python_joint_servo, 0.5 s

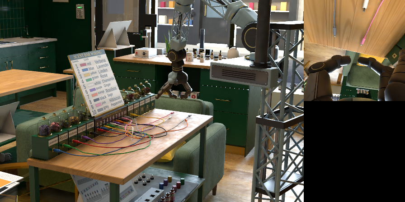R joints 2 53 -13 109 -8 11 -29, 683 -190 977, 10 -22 -97, 88 47 -2, 18, tips 0 -22 158, 30 124 157, 0 19 160, -30 124 157. Torso joints 752. Base. Camera -1014 1937 1569, 65 -73 -22, -74 -67 2
arm.servo_j([0.034, 0.918, -0.223, 1.908, -0.141, 0.195, -0.511])
arm.gripper.move(0.018)
arm.move_thumb(0.000, -0.022, 0.158)
arm.move_index(0.030, 0.124, 0.157)
arm.move_middle(0.000, 0.019, 0.160)
arm.move_ring(-0.030, 0.124, 0.157)
torso.move(0.752)
base.move(0.000, 0.000, 0.000)

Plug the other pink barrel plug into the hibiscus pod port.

arm.servo_j([0.040, 0.956, -0.175, 1.888, -0.025, 0.160, -0.392])
arm.gripper.move(0.017)
arm.move_thumb(0.000, -0.021, 0.158)
arm.move_middle(0.000, 0.020, 0.161)
